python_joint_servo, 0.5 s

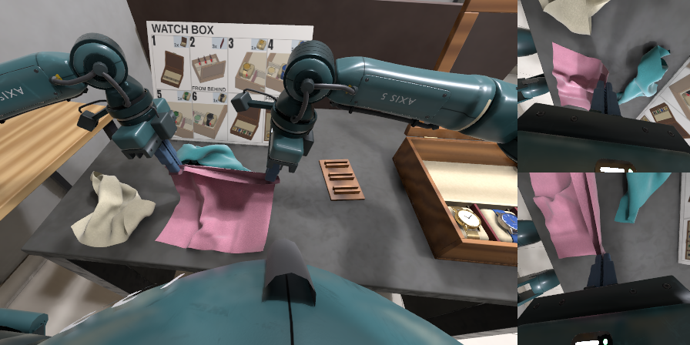R joints 88 21 -83 106 -89 85 -6, 397 11 97, 0 20 -98, 100 1 0, 2. L joints 85 61 -80 118 -83 87 144, 398 213 99, 0 -21 -98, 100 -4 1, 2. Torso joints 255. Base. Head 6 49. Camera 107 8 430, 66 7 -75, 10 -100 0
right.servo_j([1.529, 0.374, -1.456, 1.842, -1.561, 1.481, -0.112])
right.gripper.move(0.002)
left.servo_j([1.486, 1.073, -1.391, 2.053, -1.441, 1.510, 2.515])
left.gripper.move(0.002)
torso.move(0.255)
base.move(0.000, 0.000, 0.000)
head.move(0.100, 0.851)

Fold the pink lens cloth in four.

right.servo_j([1.512, 0.377, -1.473, 1.942, -1.593, 1.465, -0.015])
right.gripper.move(0.000)
left.servo_j([1.456, 1.145, -1.393, 2.169, -1.459, 1.481, 2.556])
head.move(0.101, 0.851)
